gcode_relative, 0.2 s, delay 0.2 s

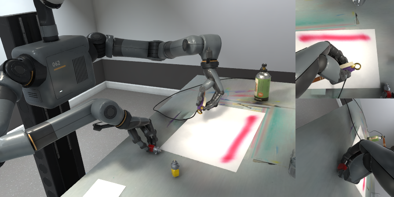R 505 -52 24, 48 0 -88, 1 100 1, 17, tips 17 31 123, 25 65 124, 6 65 124, -14 43 57. L 647 118 132, -44 -51 -74, -75 -25 61, 9, tips 17 -34 123, 25 -59 125, 6 -60 124, -13 -56 121. Camera 937 -700 545, -50 77 -40, 86 50 -9

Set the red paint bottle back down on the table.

T1 G91 G1 X0.0 Y0.0 Z0.0 A0.0 B0.0 C0.0 S2.7
T2 G91 G1 X0.0 Y0.0 Z0.0 A0.0 B0.0 C0.0 S0.0
